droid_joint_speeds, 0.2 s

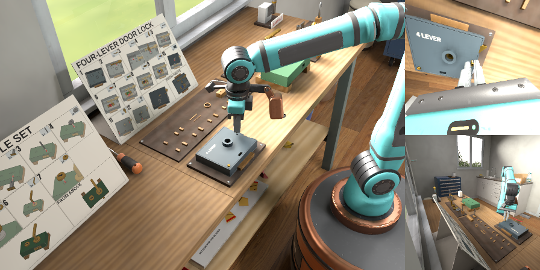R joints -52 -8 112 0 76 -166, 374 400 924, 0 0 -100, 61 -79 0, 8. Camera -285 1117 1737, 57 -50 -65, -69 -72 -5

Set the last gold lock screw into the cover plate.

[0.00, 0.08, -0.02, 0.00, 0.13, 0.00, 1.00]
